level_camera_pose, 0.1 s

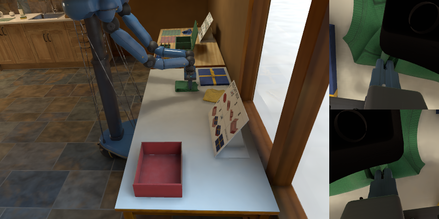R 151 937 1680, 0 100 0, 100 0 -5, 3. L 158 936 1802, 0 100 0, -100 0 4, 4. Base. Camera 974, -3 56 83, 100 6 0
R538734670500600500600500495003 L540734701500600500400500504004 B500500500

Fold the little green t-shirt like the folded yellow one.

R540734670501600500600499495023 L541734701500600500400500505023
